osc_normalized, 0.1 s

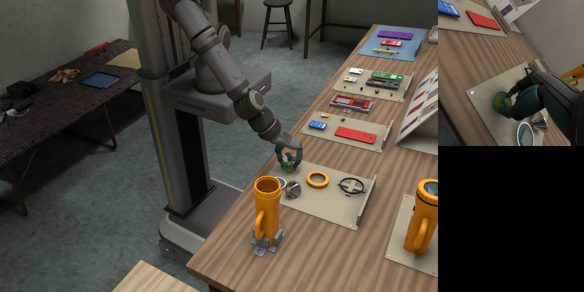R 419 -157 805, 0 0 -100, 94 34 0, 11, tips 12 22 104, 13 56 105, 5 36 62. Camera 766 -883 1460, -51 63 -59, 81 58 -8

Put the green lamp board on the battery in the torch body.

[0.000, 0.000, 0.000, 0.000, 0.000, 0.000, 0.87, 0.000, 0.006, 0.000, 0.000, -0.007, 0.000, 0.000, 0.000, 0.000]
